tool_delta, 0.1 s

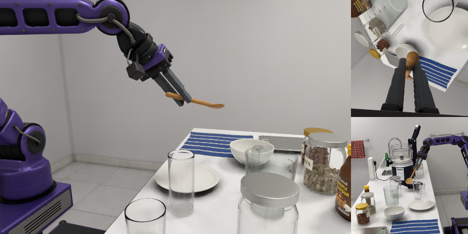R 17 101 612, 57 74 35, -81 43 40, 11. Camera 378, 0 23 97, 100 2 0

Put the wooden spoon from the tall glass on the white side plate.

R513536514499496518489
